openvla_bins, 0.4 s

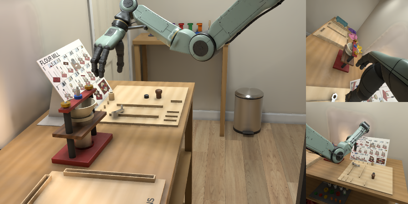R -164 -119 1347, -8 95 30, -57 21 -79, 96, tips 20 -1 148, 30 113 150, 8 113 150, -13 49 79. Base. Camera 582, -3 -93 -36

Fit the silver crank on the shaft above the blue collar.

140 155 173 136 87 122 211 128 128 128 128 128 128 128 128 128 128 128 128 128 128 128
